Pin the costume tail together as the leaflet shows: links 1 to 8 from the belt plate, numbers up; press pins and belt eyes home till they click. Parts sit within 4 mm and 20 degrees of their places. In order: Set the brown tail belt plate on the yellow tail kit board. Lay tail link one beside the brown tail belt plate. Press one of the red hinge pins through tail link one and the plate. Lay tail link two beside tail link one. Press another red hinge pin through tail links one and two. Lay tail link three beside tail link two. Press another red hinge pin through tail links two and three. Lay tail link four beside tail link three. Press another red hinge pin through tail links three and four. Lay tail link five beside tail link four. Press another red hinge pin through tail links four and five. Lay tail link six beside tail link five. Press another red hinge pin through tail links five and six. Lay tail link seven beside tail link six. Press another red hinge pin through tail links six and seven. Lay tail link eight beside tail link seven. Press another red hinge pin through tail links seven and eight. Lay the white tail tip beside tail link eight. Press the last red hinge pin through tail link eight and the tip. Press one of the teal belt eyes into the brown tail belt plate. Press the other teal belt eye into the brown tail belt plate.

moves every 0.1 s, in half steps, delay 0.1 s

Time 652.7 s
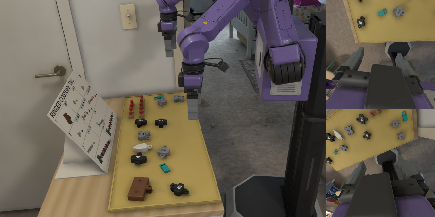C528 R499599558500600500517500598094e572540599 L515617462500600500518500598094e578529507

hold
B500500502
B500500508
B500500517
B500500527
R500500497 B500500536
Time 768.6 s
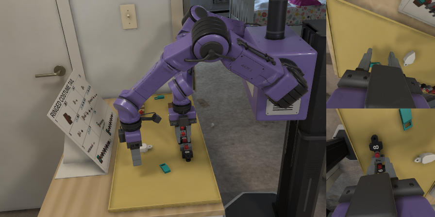C528 R504663490500600500400500493027e526568560 L463662463500600500482500598049e524554440

R412500638500572500500e498480588 L507502583
R407500648500578500500e502482587 L509504592
R407500651500580500500e504486583 L510504596
R407500651502580499500e504492577 L508504597
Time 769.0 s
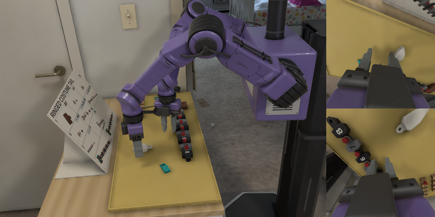C528 R491663511500600500405500531027e525565573 L464662476500600500482500598049e523554447

R407500651502580499500e506496570 L509506592
R406500649500580500500e504504564 L507510583
R406500649500580500500e503508557 L507516562
R407500645501578502500e501516551 L505518540
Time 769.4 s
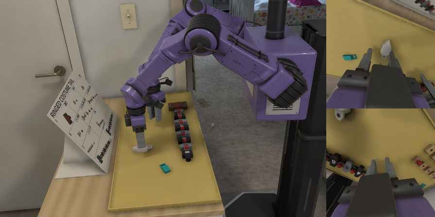C528 R476663534500600500427500568027e526564585 L465663490500600500482500598049e521555457

R415504636503572500500e499520540 L501512520
R427508616503562500500
R447514586500546500500
R465514555500530500500
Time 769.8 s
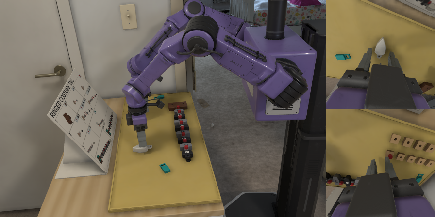C528 R463663555500600500458500591027e526567592 L465665494500600500482500598049e520557460

R485512528
R493506511501506502500
hold
hold
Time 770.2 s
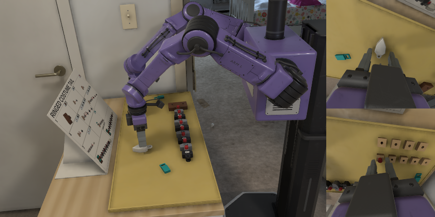C528 R460665560500600500467500594027e525570593 L465665494500600500482500598049e520557460

R500500500
hold
L500508500
L500520500
L500534500
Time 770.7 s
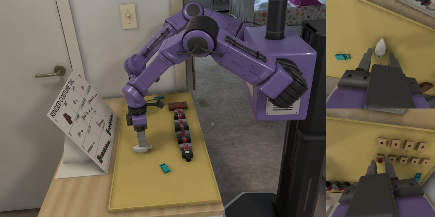C528 R459665560500600500467500594027e525570593 L465666494500600500482500598049e520557460

L500540500
L500536500
L500526500
L500514500500500500473
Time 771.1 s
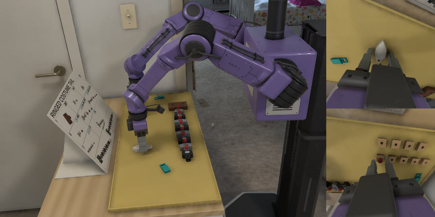C528 R459665560500600500467500594027e525569593 L465671494500600500482500598049e518560461

hold
hold
hold
L502490499
L502472499
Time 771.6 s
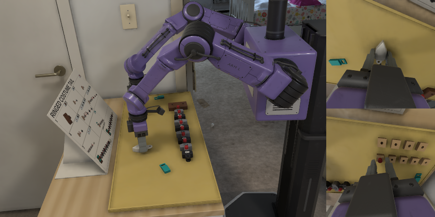C528 R460665560500600500467500594027e525569593 L465672494500600500482500598035e518561462

L502450499
L503432500500498500500
L515434490500486500500
L534452475500468500500
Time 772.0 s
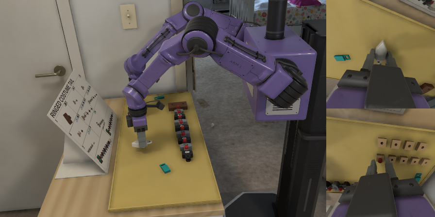C528 R459665560500600500467500594027e525570593 L465665494500600500482500598035e520557461

L563474450502440499500e546442483
L593490427502410499500e561432486
L618496407502386499500e576424491
L634498396499372498500e585424499
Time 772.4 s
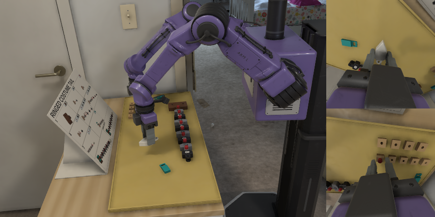C528 R459665560500600500467500594027e525570593 L475661486500600501451499587035e527548458

L639500392499366498500
L639500392499366498500
L625510401499376498500
L607526416499396498500
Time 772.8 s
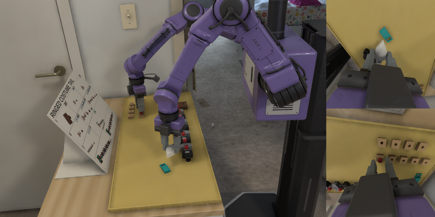C528 R460665560500600500467500594027e525570593 L496661470499600501406499534035e540537458

L577540439499426498500
L546546464499456498500
L522540482499478498500
hold
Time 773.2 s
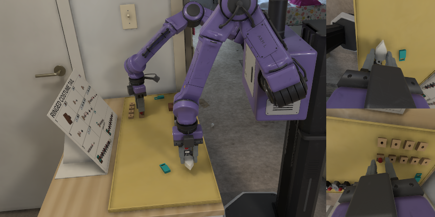C528 R460665560500600500467500594027e525570593 L508666461500600501400500495035e544535459

hold
hold
hold
hold
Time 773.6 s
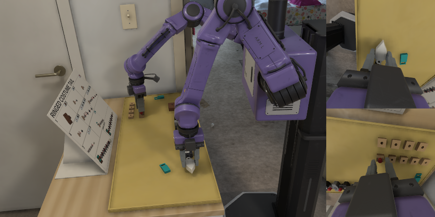C528 R460665560500600500467500594027e525569593 L509668460500600500400500492035e542536459

R500504500 L502512499500502500500
R502508499 L502522499500504500500
R502512499 L501526502
R502514499 L499520506
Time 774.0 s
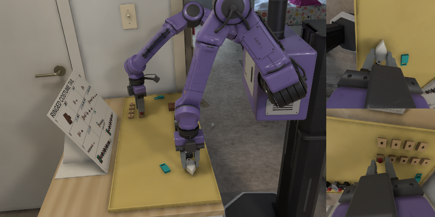C528 R460666560500600500467500594027e525570593 L509670460500600500400500493035e540537459

R502514499 L499512514
R500512500 L498504523
R500510500 L499502530
R500508500 L498500533
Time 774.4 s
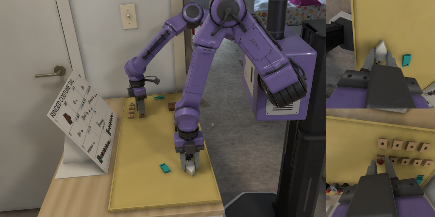C528 R460668560500600500467500594027e524571593 L509672462500600500400500494035e538539460

L499500527
L498500520
R500502500
R500500500500500500473 L499500506500500500511
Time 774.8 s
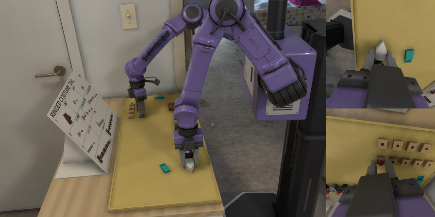C528 R460669560500600500467500594027e524571593 L508672466500600500400500494035e538539463

hold
R500500500
hold
R500496500 L502498499
R500482500 L502484499
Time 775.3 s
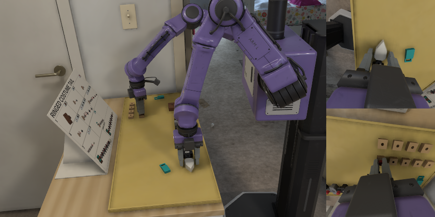C528 R460669560500600500467500594012e524571592 L508672467500600500400500494046e538539464

R500462500 L502470499
R500440500 L499452498
R502430499 L498444494
R508440491500496500500 L492450478
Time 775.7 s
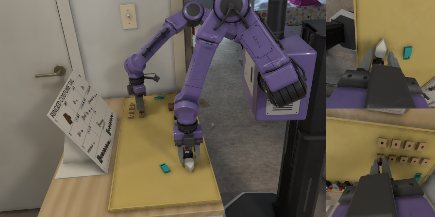C528 R459663560500600500467500594012e525569593 L508668466500600500400500494046e542537464

R515462477500488500500 L484466453
R532484447500472500500e505486493 L472480419500500500500
R549494412500454500500e503486482 L460486393
R571500379502436499500e500486469 L455488381
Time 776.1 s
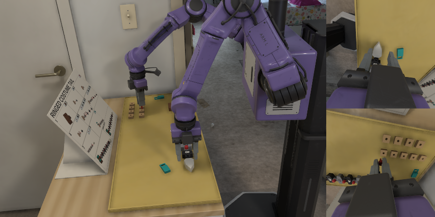C528 R462657555499600500460500592012e527564593 L506662459500600500400500494046e546533460

R585498356502424499500e498486454 L461490384
R594500344500418500500e495490444 L471492409
R595500340499416498500e494496437 L481496440
R597500338499416498500e492502431
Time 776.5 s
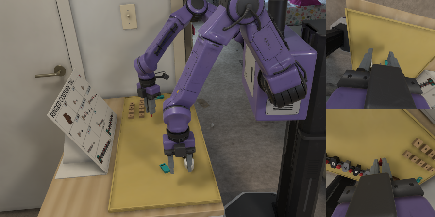C528 R475657533500600501427499569012e527562587 L500661442500600501400500494046e545534449

R598500340499414498500
R597500338499414498500
R597500341499416498500
R589500350499422498500e497526412
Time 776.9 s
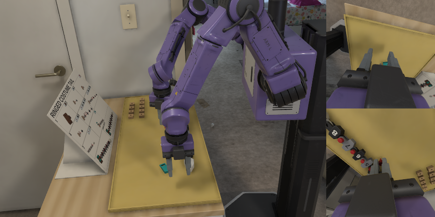C528 R490657508500600501404500529012e526563575 L499660440500600500400500494046e544535447

R580500368498432501500e499528420
R560500403498448501500e500524440
R538500437498466501500
R518500469
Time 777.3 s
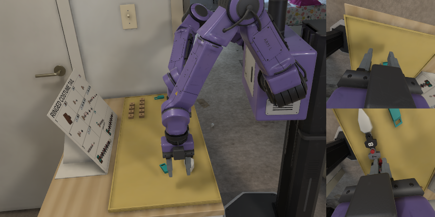C528 R502657489500600501400500493012e526567562 L499660440500600500400500494046e544535447

hold
hold
hold
B500500502
B500500512
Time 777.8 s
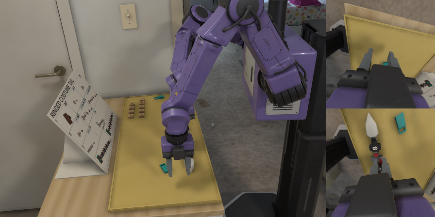C528 R504657486500600500401500488012e526568559 L499660440500600500400500494046e544535447

B500500528
R502500499 L500500497 B500500543
R502500496 L502500496 B500500547
B500500537
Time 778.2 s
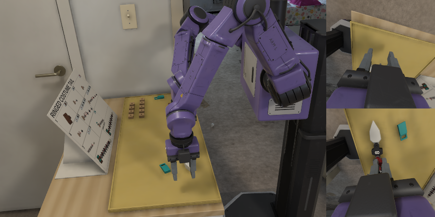C528 R505657480500600500402500482012e523568554 L504660434500600500401500488046e548535444

B500500519
R498498504 L498498504
hold
hold
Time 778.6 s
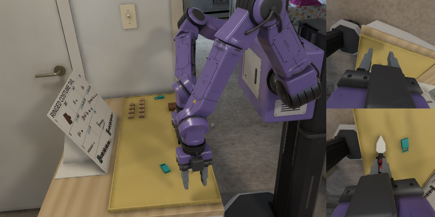C528 R508657473500600500403500475012e521568548 L510660426500600500402500481046e553535440

hold
R502500499
hold
hold
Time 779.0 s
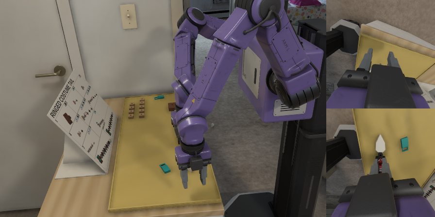C528 R508657473500600500403500475012e521568549 L510660427500600500402500481046e553535440

R500514503
R500526503
R501532502
R500530500
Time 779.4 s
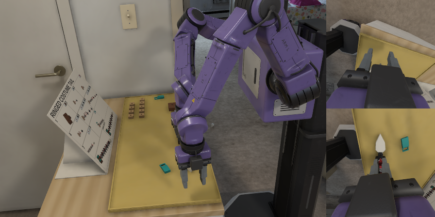C528 R508658473500600500403500475012e521568549 L510660427500600500402500481046e553535440

R500528500
R501532502
R501534502
R500536500
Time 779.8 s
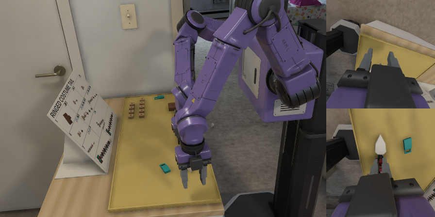C528 R508663474500600500403500475012e520570547 L510660427500600500402500481046e553535440

R500532500
R500532500
hold
R500518500
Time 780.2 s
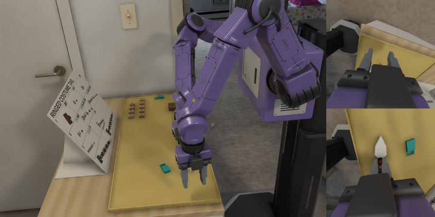C528 R508668474500600500403500475012e520572546 L510660427500600500402500481046e553535440

hold
hold
R500504500
R500502500500500500515
hold
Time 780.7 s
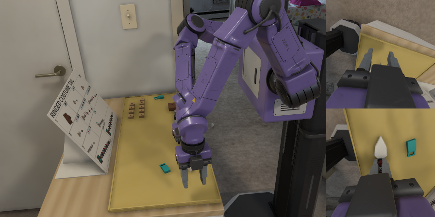C528 R508669474500600500403500476012e520573546 L510660427500600500402500481046e553535440

hold
hold
R500494500
R500484500
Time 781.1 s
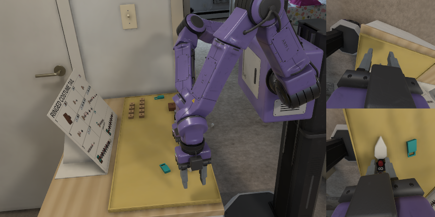C528 R508669474500600500403500476027e520573546 L510660427500600500402500481046e553535440

R498472501
R500456500e500484513
R500448500500500500507
R500448500
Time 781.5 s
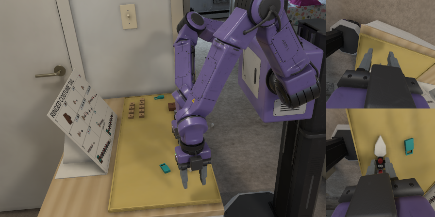C528 R508665473499600500403499475027e520571547 L509660427500600500402500481046e553535440

R500456500
R500470500
hold
hold
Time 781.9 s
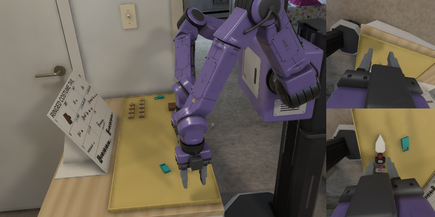C528 R508659474499600500403499476034e521568549 L510660427500600500402500481046e553535440

hold
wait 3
R498500504
R486504517502504499500
R465508542504514502500
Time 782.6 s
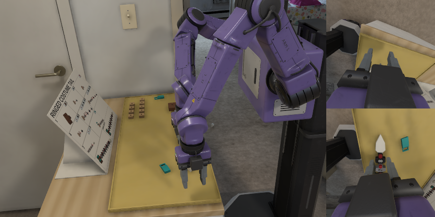C528 R508658474500600500403500476034e521568549 L510660427500600500402500481046e553535440

R436516579507526502500e497480531
R408520621511540504500e502468546
R384520664512552505500e504458561
R372516706515566506500e507452577
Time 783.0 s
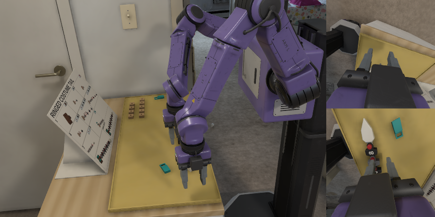C528 R500660483499600503401499486034e520565553 L510660427500600500402500481046e553535440

R370508744512578505500e512448592
R380500775511588507500e519444601
R400494795505596506500e528444609
R426488804501602507500e537446613
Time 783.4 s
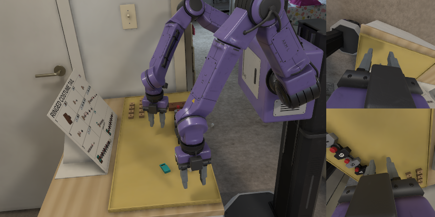C528 R478662523499599511405495530034e522558566 L509660427500600500402500481046e553535440

R457486801498604507500e545452613
R490488787494604508500e551458611
R516494763492600506500e553466604
R538500729490592506500e553474594
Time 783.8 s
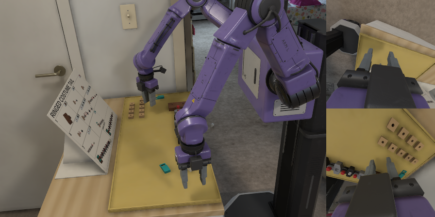C528 R470660564500600509430494571034e528550584 L509660427500600500402500481046e553535440

R548506692488582505500e549482581
R552510650490568503500e544488565
R545510611491552502500e533494548
R532508570496534501500
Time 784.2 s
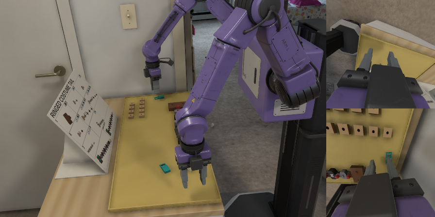C528 R477661599500600502473498596034e536546599 L510660427500600500402500481046e553535440

R519504536
R507502515500508500500
hold
R501500502
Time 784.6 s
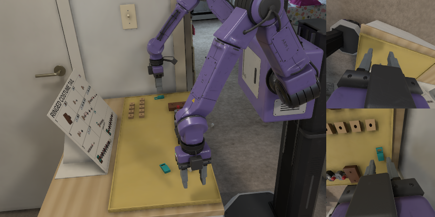C528 R481662605500600500485500599034e539546603 L509660427500600500402500481046e553535440

hold
hold
R502522499
R502546499
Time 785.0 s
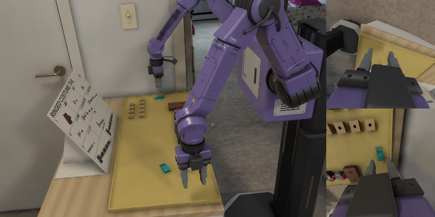C528 R481662606500600500485500599034e539546603 L510660427500600500402500481046e553535440

R502566499
R502570499
R500554500
R502534499500498500475
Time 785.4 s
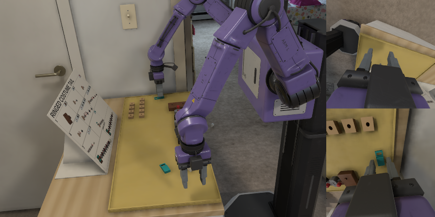C528 R481671605500600500485500599034e534550603 L509660427500600500402500481046e553535440

hold
hold
hold
R500502500 L498500501500500500489
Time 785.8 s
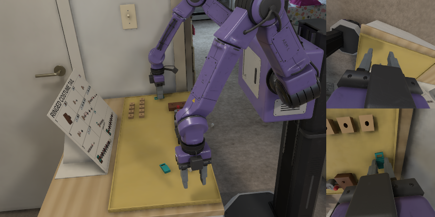C528 R481674605500600500484500599022e532552603 L510660427500600500402500481046e553535440

R500490500 L497500503500506500500
R500472500 L495500507500514500500
R500448500500502500500 L492500515500536500500
R503432497500504500500 L486502524500558500500
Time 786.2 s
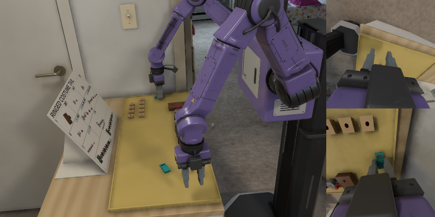C528 R481672605500600500484500599022e533552603 L509660427500600500401500485035e553535440

R509440492500514500500 L478502536500584500500
R517458483500528500500 L472504544500604500500
R531478466500554500500 L467504551500618500500
R544492450499578498500 L467504554500622500500e489516465
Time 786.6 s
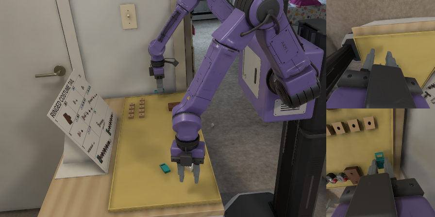C528 R482663604500600500493500600022e538546601 L506661433500600500404500529035e552535438

R558496436499600498500 L467502554500624500500e486520462
R568498428499612498500 L468502553500624500500e485522460
R572498424500620500500 L465502552500626500500e479526463
R574500423500622500500 L465504552500626500500e478530464
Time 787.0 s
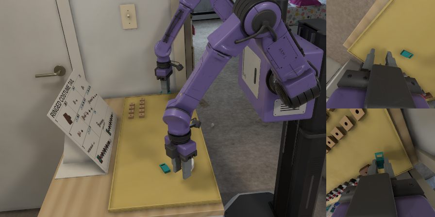C528 R491662594500600500543500590022e540540589 L501661441500600499443501582035e550538433

R572500424500622500500 L465504555503624500500e475532464
R571502425499620498500 L467504554503624500500e473536465
R564506433499610498500 L467502554503624500500e472538466
R556512443499594498500 L467504554500626500500e470542467
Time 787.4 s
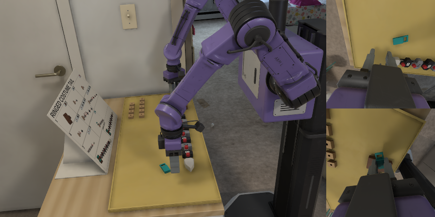C528 R502662582500600500590500544022e544535573 L495662450500600500508500600035e546543428

R541518458500568500500 L467504554500624500500e467546470
R525520474500544500500 L465504552500622500500e467548473
R513514487 L469506547501610502500e468546480
L474510540501596502500e470542486
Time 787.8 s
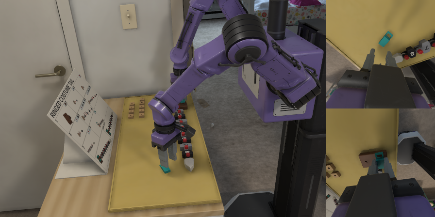C528 R508664576500600501599500510022e546535564 L491662457501600500562500578035e541550423

L482514531501570502500e476532494
L488516520501544502500e480524498
L495514509500522500500e487514500
R500500500 Le494508499
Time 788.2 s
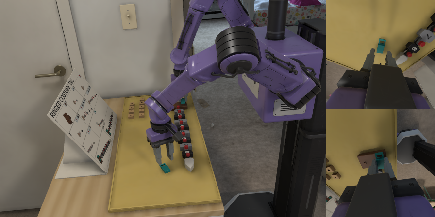C528 R509665575500600500600500506022e545535564 L487665463500600500591500542035e537556421

hold
hold
hold
hold
R503504500 L501512502
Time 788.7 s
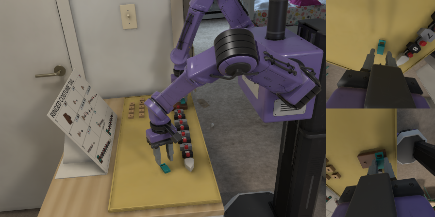C528 R509665575500600500600500506022e545536564 L487665463500600500592500540035e536557421

R503510500498502501500 L501524502
R503514500 L501536502
R501516502 L501538502
R500516500500500500500 L501536502
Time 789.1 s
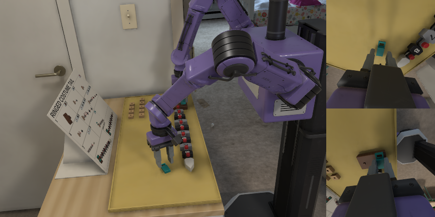C528 R509667575500600500600500506022e545536564 L487669463500600500592500540035e535558422

R500516500 L500530500
R500516500 L500522500
R500518500 L500514500
R500520500
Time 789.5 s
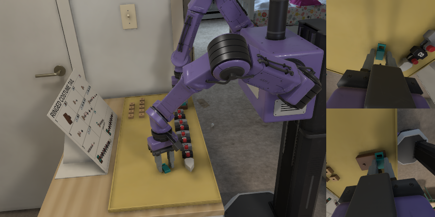C528 R509668575499600500600501506022e543537565 L487673463500600500592500540035e533560423

hold
hold
hold
hold
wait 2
